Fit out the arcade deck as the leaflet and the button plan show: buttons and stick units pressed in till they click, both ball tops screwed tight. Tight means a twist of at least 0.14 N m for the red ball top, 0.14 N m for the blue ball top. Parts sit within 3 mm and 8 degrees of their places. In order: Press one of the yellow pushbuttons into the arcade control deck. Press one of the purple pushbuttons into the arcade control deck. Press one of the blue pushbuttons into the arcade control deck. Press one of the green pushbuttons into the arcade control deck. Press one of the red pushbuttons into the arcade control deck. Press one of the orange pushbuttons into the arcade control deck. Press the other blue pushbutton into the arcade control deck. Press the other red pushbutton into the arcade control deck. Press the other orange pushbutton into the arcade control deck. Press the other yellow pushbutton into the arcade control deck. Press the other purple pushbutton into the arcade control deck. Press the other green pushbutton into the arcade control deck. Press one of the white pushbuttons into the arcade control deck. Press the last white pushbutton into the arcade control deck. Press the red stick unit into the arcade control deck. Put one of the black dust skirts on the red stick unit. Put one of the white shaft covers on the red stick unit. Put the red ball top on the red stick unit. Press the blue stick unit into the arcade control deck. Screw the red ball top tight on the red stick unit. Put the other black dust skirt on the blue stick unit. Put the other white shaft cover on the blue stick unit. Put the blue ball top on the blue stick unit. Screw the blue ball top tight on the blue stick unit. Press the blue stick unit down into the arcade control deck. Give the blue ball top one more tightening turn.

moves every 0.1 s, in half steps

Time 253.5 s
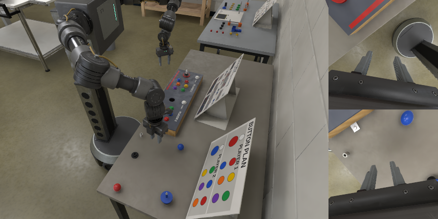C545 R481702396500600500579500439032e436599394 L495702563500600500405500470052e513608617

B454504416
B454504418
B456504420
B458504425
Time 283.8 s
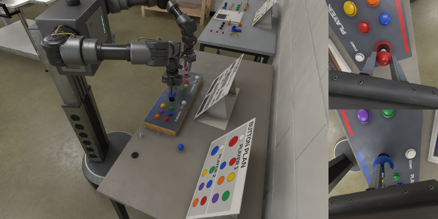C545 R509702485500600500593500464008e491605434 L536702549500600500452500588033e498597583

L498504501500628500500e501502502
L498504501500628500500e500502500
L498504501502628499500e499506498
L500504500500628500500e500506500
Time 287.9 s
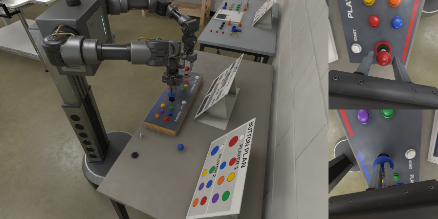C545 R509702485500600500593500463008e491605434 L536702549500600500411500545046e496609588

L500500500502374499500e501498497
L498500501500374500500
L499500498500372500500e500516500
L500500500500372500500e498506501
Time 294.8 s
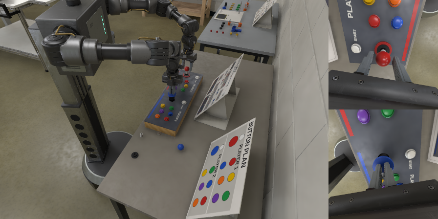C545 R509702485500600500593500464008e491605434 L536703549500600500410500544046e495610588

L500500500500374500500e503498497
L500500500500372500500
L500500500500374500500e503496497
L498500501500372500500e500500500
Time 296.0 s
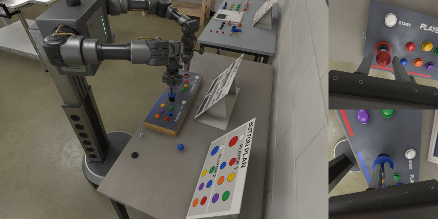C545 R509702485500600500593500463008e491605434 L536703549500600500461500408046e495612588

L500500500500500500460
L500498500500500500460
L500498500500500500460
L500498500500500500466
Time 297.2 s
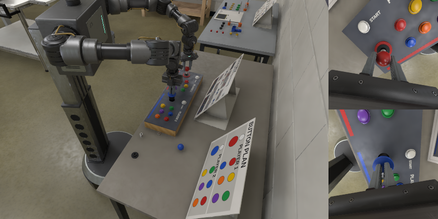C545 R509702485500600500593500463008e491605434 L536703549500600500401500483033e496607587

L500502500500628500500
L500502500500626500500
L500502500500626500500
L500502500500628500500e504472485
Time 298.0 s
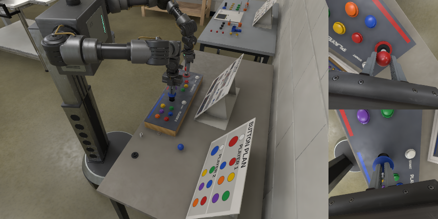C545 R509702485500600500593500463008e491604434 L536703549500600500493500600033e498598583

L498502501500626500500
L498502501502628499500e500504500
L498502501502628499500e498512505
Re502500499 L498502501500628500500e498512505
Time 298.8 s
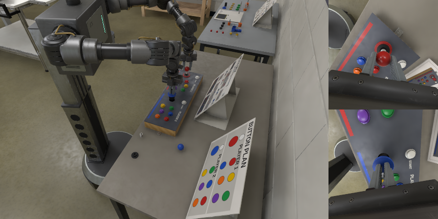C545 R509702485500600500593500463008e491605434 L536703549500600499600500496033e498598583

L499502503500628500500e500500500
L499502503500622500500
L501502502500596500500
L501502502502564499500
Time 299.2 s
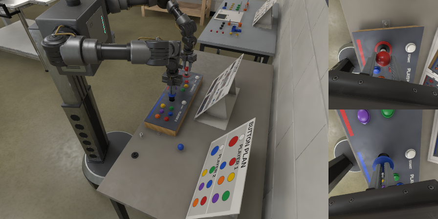C545 R509701485500600500593500463008e491605434 L536703549500600500573500431033e498596582

L501502502502532499500
hold
L501502502500502500500
hold
hold
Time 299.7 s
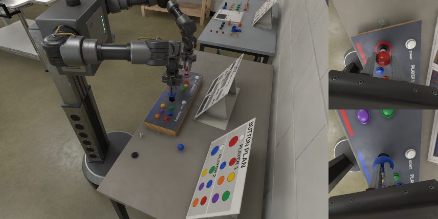C545 R509702485500600500593500463008e491605434 L535703549500600500566500425033e498595581

L501502502500498500514
hold
hold
hold
hold
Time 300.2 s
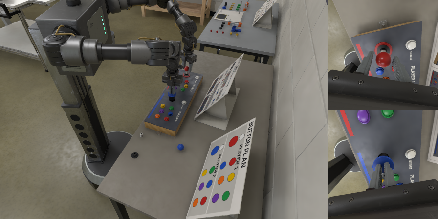C545 R509702485500600500593500463008e491605434 L536703549500600500566500425047e498595581

hold
L499498498500476500500
L499498498500432500500
L500498500500392500500
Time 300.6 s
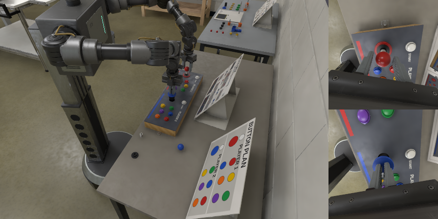C545 R509702485500600500593500463008e491605434 L536703549500600500578500438047e498597582

L498498501500376500500
L498498501500372500500
L500498500502372499500
L499500498502372499500
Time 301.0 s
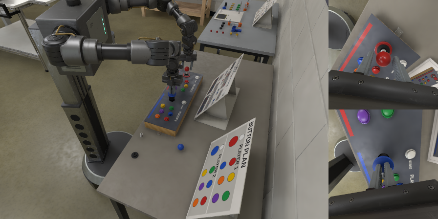C545 R509702485500600500593500463008e491605434 L536703549500600500599500515047e497602585

L500500500500372500500
L500500500500374500500
L500500500500372500500
L499500498500372500500
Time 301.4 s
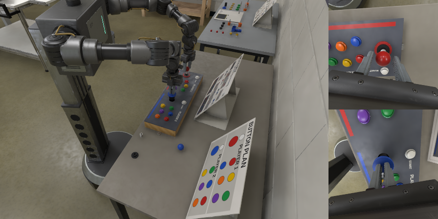C545 R509702485500600500593500463008e491605434 L536703549500600500555500584047e496607587

L498502501500374500500
L498500501502374499500e497516503
L500500500502372499500e498504501
L499498498500372500500e500500500
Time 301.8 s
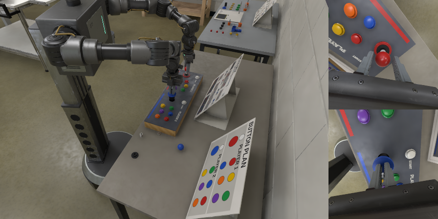C545 R509702485500600500593500463008e491605434 L536703549500600500475500597047e496611588

L499500498500374500500e498498501
L500500500500374500500e500500500
L500500500500374500500e500500500
L500498500500372500500e500500500
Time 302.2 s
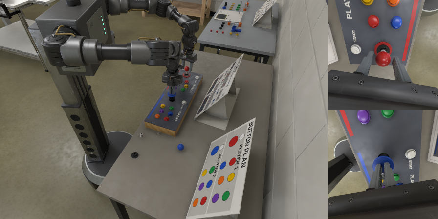C545 R509702485500600500593500463008e491605434 L536703549500600500412500547047e495611588

L498500501500372500500e502500499
L498500501500372500500e502498499
L499500498500372500500
L500498500500372500500e500498500
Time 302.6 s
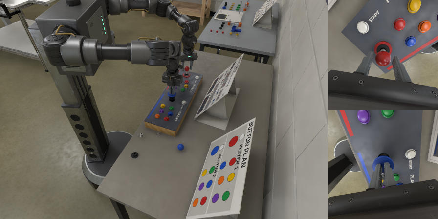C545 R509702485500600500593500464008e491605434 L536703549500600500406500465047e495611588

L498500501500374500500
L500498500500390500500e500496500
L499500498500416500500e503494497
L501500497500448500500
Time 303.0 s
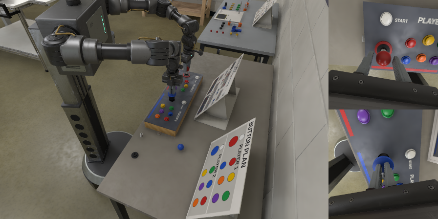C545 R509702485500600500593500463008e491605434 L536703549500600500453500412047e495611588

hold
hold
L499498503500500500500
L499498503500500500460
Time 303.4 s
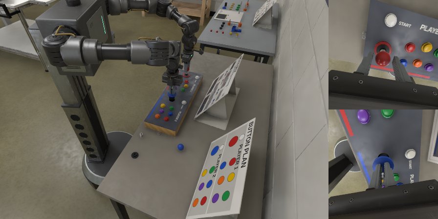C545 R509702485500600500593500463008e491605434 L536703549500600500462500407047e496611588

L500498500500500500460
L499500498500500500460
L499500498500500500466
L500500500500508500500
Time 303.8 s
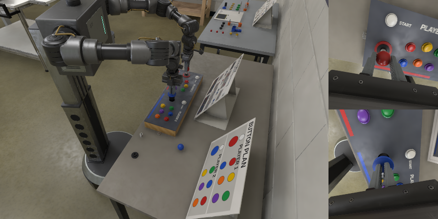C545 R509702485500600500593500463008e491605434 L536703549500600500463500407032e496611588

L500502500500546500500
L500502500500590500500
L500502500500620500500e504474494
L500504500500626500500
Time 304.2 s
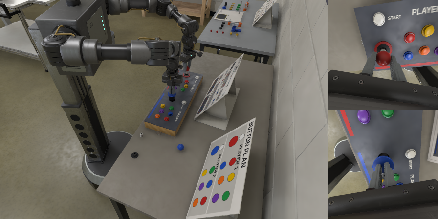C545 R509702485500600500593500463008e491605434 L536703549500600500424500435032e496608587

L499504498500628500500
L499504498500628500500
L499504498500630500500e509470485
L499504498500628500500
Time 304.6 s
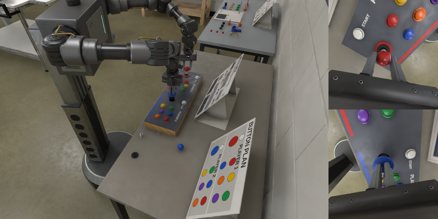C545 R509702485500600500593500463008e491605434 L536703549500600500401500512032e497603586

L499504498500628500500
L499504498500626500500
Re502500499 L497504499500628500500e502488490
Re502500499 L497504499500628500500e502496495
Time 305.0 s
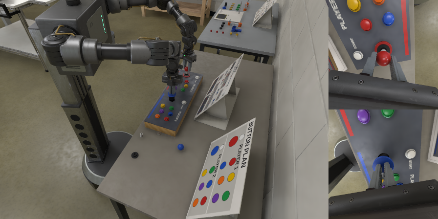C545 R509702485500600500593500464008e491605434 L536703549500600500443500582032e498598583

Re502500499 L497504499500628500500e501502497
L497504499500628500500e500504500
Re501496502 L497504499500628500500e500506500
Re501500502 L498504501500628500500e500504500
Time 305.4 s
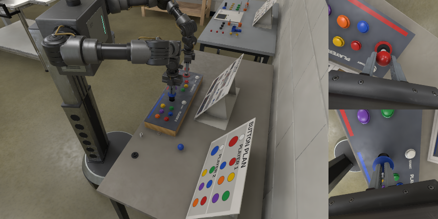C545 R509701485500600500593500463008e491604434 L536703549500600500523500597032e498598583

Re500502500 L498504501500628500500e500504500
L498504501500628500500e501502502
Re500500500 L498504501500626500500e500504500
Re500498500 L498504501500628500500e500506500
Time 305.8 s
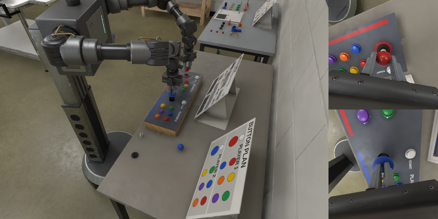C545 R509702485500600500593500463008e491605434 L536703549500600500588500548032e498598583

L498504501500628500500e501504502
L499504503500622500500e500502500
L499504503500594500500
L500504500500560500500
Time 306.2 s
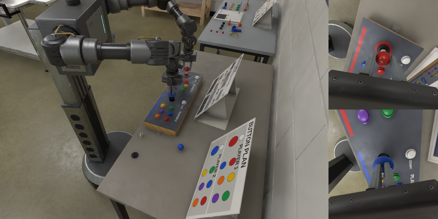C545 R509702485500600500593500464008e491604434 L536703549500600499597500476034e498598583

L500504500500532500500
hold
hold
hold
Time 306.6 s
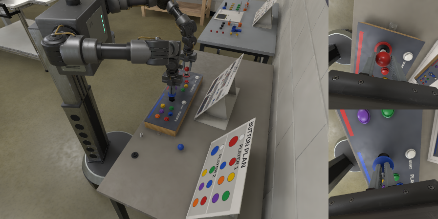C545 R509702485500600500593500463008e491604434 L536703549500600499594500465033e498597583

R503502501 L498504501502504499514
L498504501502504499513
R503502501
hold
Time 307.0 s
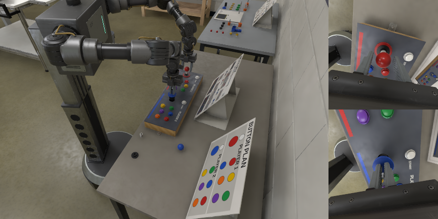C545 R509702485500600500593500463008e491605434 L536704549500600500593500463046e498598583

L499498498
L499494498
L499474498
L500454500
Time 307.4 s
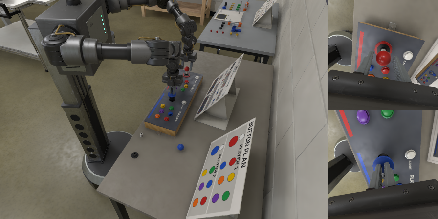C545 R509702485500600500593500463008e491605434 L535701549501600500593499463046e498597583

L500442500498500501500
L498446501
L500464500
L500484500
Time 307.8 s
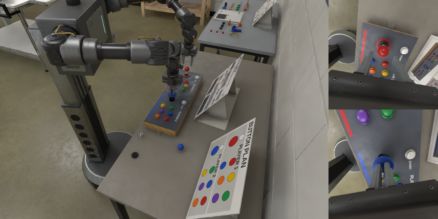C545 R509702485500600500593500463008e491605434 L535692549500600499593499463046e497590585

hold
hold
hold
R500506500
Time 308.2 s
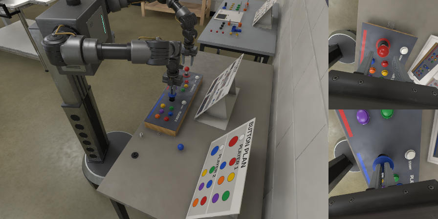C545 R509702485500600500593500463008e491605434 L536692549500600499593500463046e497590585

R500514500
R498520501
R500520500
R500516500
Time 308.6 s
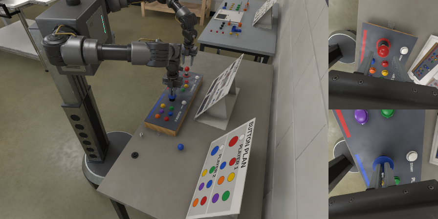C545 R509706485500600500593500464008e491607435 L536692549500600499593500463046e497590585

R500510500
hold
hold
R500500500
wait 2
R500508500
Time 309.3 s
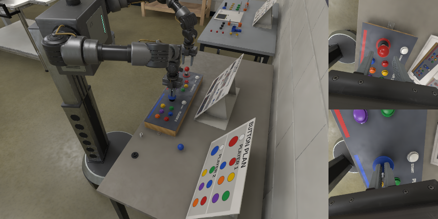C545 R509707485500600500593500463008e491608435 L536692549500600499593500463046e497590585

R500516500
R500522500
R500520500
R500522500
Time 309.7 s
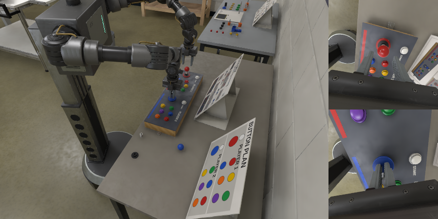C545 R509711485500600500593500463008e490611436 L536692549500600499593500463046e497590585

R500522500
R500516500
R500510500
hold
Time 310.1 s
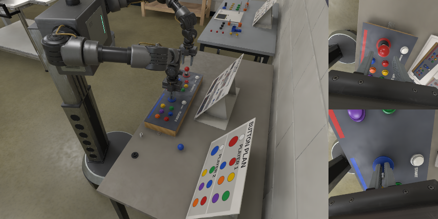C545 R509712485500600500593500464008e490613436 L535692549500600499593499463046e497590585

hold
R502502499
R502494499
hold
R500492500
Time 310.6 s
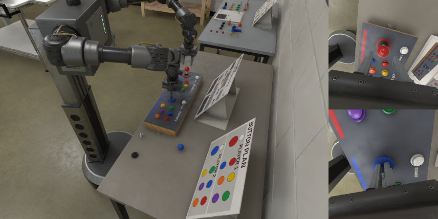C545 R509712485500600500593500464008e490612436 L536693549500600499593500463046e497590585

hold
hold
R501494502500500500522
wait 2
R500494500500500500500
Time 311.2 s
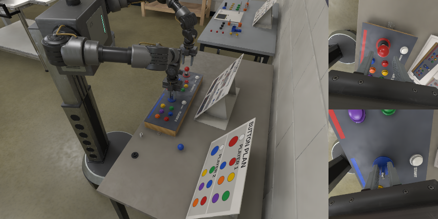C545 R509712485500600500593500463028e490612436 L536692549500600499593500463046e497590585

R499500498
hold
R499498498
R497480499
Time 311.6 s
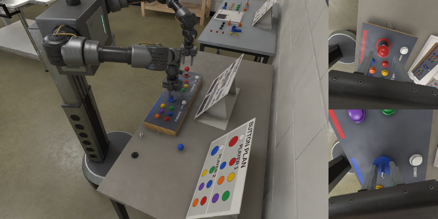C545 R509712485500600500593500464030e490612436 L536692549500600499593500463046e497590585

R497460499
R497438493
R489432481500500500508
R475446450
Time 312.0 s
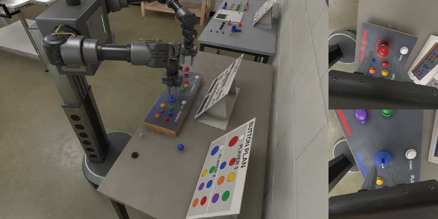C545 R508702484500600500593500463030e491605432 L536692549500600499593500463046e497590585

R459472422e498470413
R447494401
R444502394
R440510391
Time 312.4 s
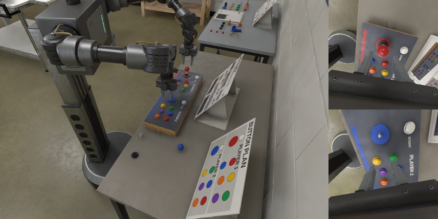C545 R500698467501600500593499463038e490602414 L536692549500600499593500463046e497589585

R440512391
R441514393e469506396
R441514393e463504398
R441516393e457506399
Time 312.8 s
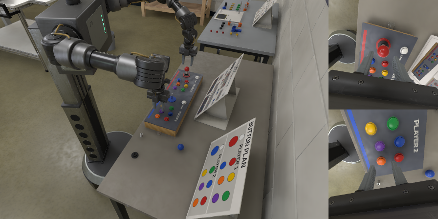C545 R489701447501600500593499463038e484603394 L536692549500600499593500463046e497590585

R443518392e450506398
R443518392e440510395
R443520392e431512395
R441522393e422516399
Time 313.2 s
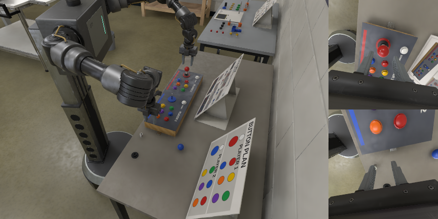C545 R478704426501600500593500463038e473605374 L536692549500600499593500463046e497590585

R442522394e416512404
R442526394e408510407
R445528395
R448534403
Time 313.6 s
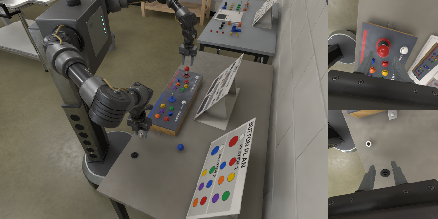C545 R467709406500600500593500464038e456607356 L536692549500600499593500463046e497590585

R453536414
R465538437
R480532461e449528474
R493522484
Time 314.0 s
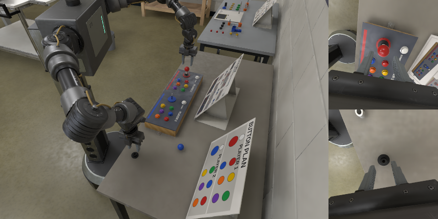C545 R460716393500600500593500464038e442611346 L535692549500600499593500463046e497590585

hold
hold
hold
R498498501
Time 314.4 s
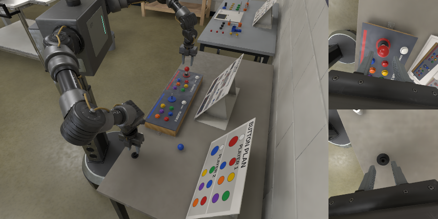C545 R460717393500600500593500463038e440612346 L536692549500600499593500463046e497590585

R498508501
R502526504
R502540504
R502542504
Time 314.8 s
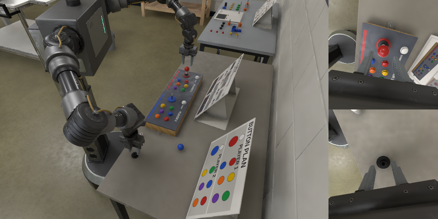C545 R460722393500600500593500464038e441615347 L536692549500600499593500463046e497590585

R500534500
R500524500
R500516500
hold
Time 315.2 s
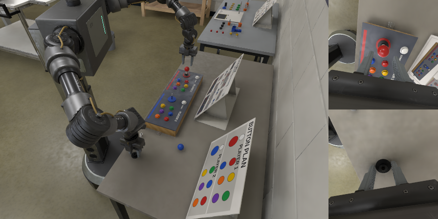C545 R460727393500600500593500463038e442618348 L536692549500600499593500463046e497590585

R500504500
hold
R500500500500500500462
hold
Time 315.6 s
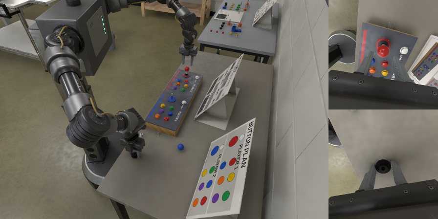C545 R460727393500600500593500464029e442619348 L536692549500600499593500463046e497590585

hold
hold
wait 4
R502480505
R508462518500498500500
